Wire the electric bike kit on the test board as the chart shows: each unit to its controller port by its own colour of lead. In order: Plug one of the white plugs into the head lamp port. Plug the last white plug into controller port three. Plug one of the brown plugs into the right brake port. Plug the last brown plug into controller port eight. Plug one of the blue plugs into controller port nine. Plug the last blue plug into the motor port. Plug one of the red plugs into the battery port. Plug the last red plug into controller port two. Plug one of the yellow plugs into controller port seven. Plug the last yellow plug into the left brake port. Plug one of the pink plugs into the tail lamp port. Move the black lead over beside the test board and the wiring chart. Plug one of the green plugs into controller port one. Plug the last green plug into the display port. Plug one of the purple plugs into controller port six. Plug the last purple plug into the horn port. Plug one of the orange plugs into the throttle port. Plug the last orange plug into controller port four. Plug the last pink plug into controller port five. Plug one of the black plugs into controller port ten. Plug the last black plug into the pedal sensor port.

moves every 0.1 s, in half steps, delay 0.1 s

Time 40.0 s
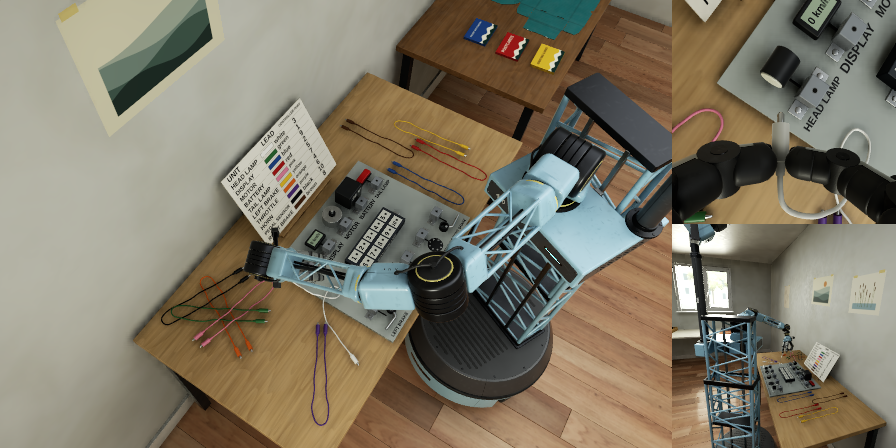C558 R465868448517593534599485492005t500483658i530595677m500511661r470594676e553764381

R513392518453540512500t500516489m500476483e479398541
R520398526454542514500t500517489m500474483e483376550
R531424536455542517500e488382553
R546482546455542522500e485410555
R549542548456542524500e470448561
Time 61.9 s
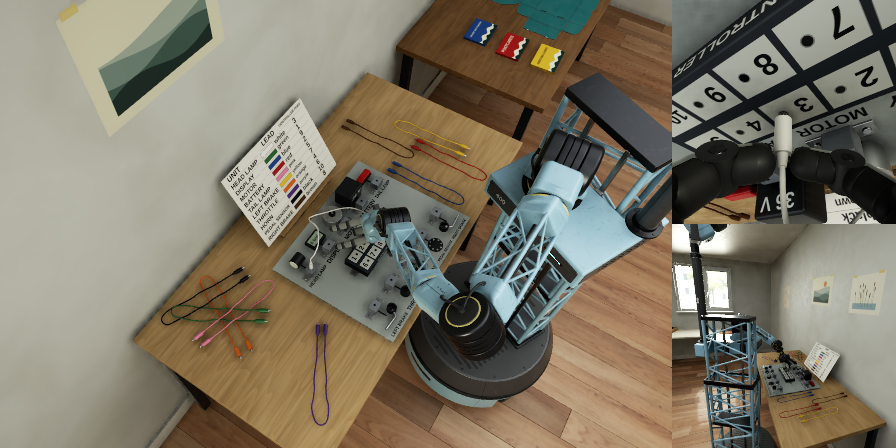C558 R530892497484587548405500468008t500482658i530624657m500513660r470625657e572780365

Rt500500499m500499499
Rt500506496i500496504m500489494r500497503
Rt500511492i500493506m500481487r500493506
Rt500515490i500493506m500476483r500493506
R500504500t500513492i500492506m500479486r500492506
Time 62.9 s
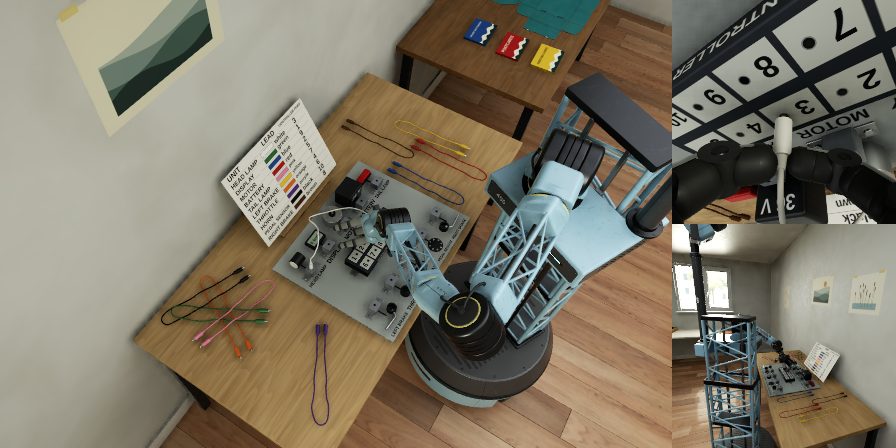C558 R530893497484586548405500468005t500484657i530610669m500512660r470610669e573781365

R499516497t500515492i500492505m500476485r500492504
R500512496t500516491i500493504m500474483
Ri500496502r500494503
Rr500494503
Ri500499500
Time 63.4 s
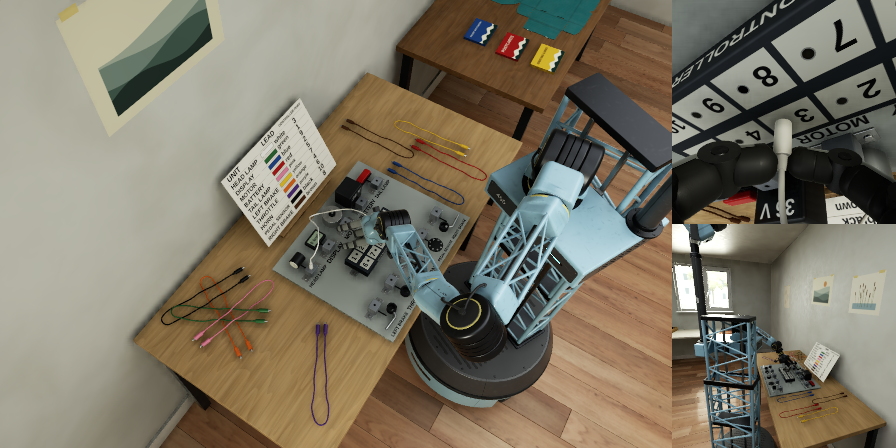C558 R530894496484586548405500468005t500484657i530599675m500512660r470599674e573781365

hold
Rt500510495i500499500m500482490r500499500
Rt500502499i500501500m500495498r500501499
Rt500499500i500501500m500500501r500502499
Rm500501500
Rt500499500
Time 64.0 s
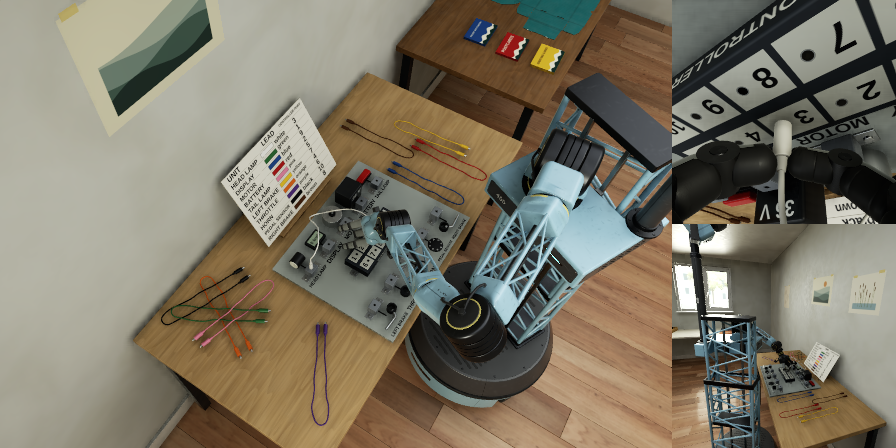C558 R530894496484586548405500468007t500483657i530599675m500513660r470596676e573782365

R500506500t500499500m500501500
Rt500496500m500503499
Rt500492500i500511494m500509499r500512494
Rt500491501i500515491m500509499r500519489
Rt500495501i500519487m500506500r500518489
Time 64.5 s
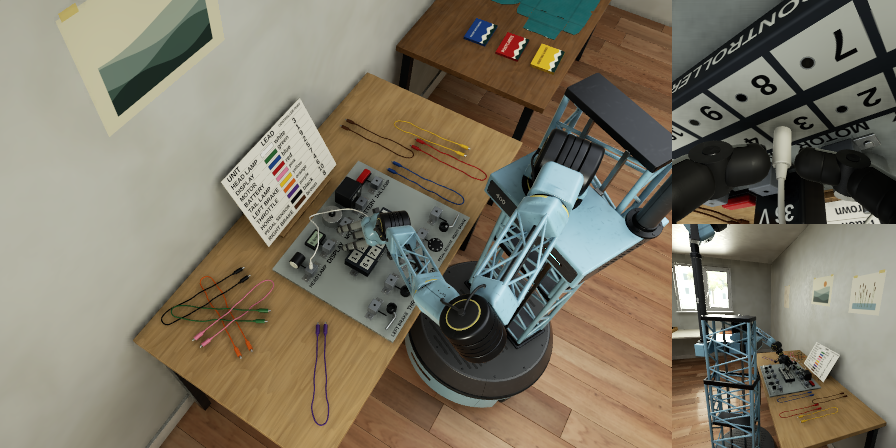C558 R530895496484587548405500468019t500477657i530604672m500519660r470603673e573782365

Rt500500501i500515489m500501500r500514490
Ri500511491r500510492
R500496500t500502500i500506494r500507494
R503482495i500504497r500505496
R505464487498500499500e506460492
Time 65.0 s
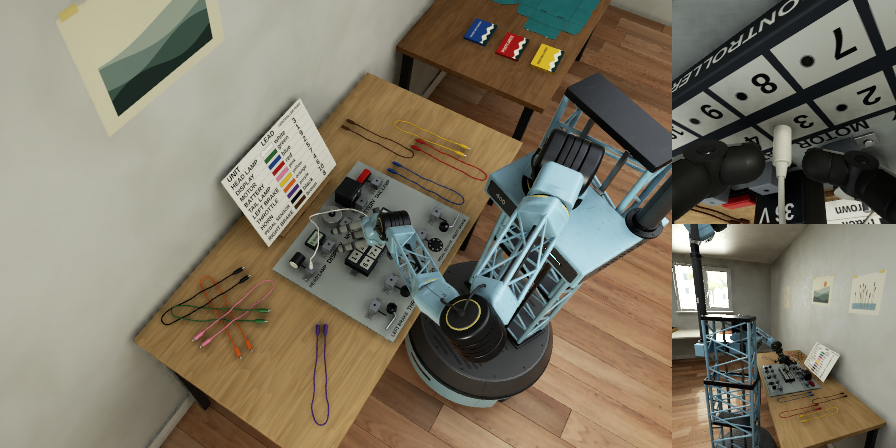C558 R530894495484586548405500468024t500475658i530622659m500522660r470623659e573782364

R506440480498500495500e499420497
R506424480498500487500
R501428489494502481500r500502498e476392519
R496438498492502476500e478436520
R496444500492502471500e488482510
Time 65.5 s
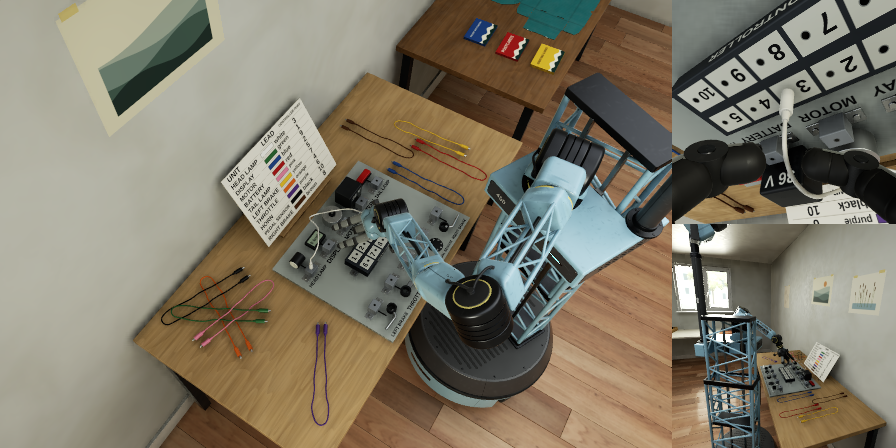C558 R532878491493589544406508468023t500476658i530625657m500522660r470623659e572761365

R496442500493504469500e495512502
R496432503492506464500e485518508
R495422502490508459500e467496524
R493416505490510454500e450480539
R495410506489512451500e439476552
